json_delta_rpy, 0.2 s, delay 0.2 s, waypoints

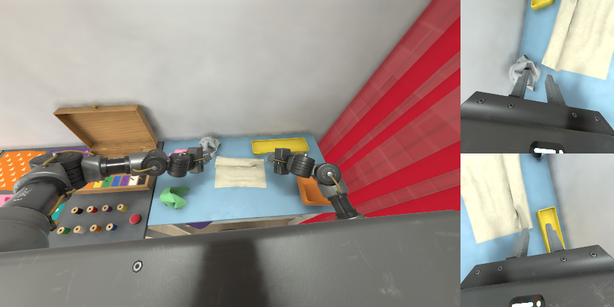R 495 -231 142, 64 28 -72, 76 -8 64, 34. L 529 75 142, 58 -41 -71, -76 4 -65, 34. Base. Head -5 57. Camera 120 -6 789, 54 -5 -84, -9 -100 0

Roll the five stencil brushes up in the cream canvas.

{"right": {"position": {"x": -19.9, "y": 1.7, "z": -10.0}, "rotation": {"roll": 4.1, "pitch": 8.3, "yaw": -11.1}, "grip": 0.34}, "left": {"position": {"x": -20.8, "y": -8.3, "z": -10.0}, "rotation": {"roll": -2.1, "pitch": 8.0, "yaw": 11.5}}, "head": {"pan": 0.1, "tilt": 0.0}}
